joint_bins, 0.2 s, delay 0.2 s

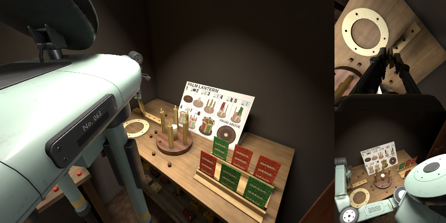R joints -59 107 78 100 77 102 36, 716 80 206, 4 12 -99, 98 19 6, 17. Torso joints 612. Base. Camera -148 -327 631, 83 21 -52, 20 -98 -7

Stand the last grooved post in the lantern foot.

125 137 125 147 106 119 51 0 128 128 128 128
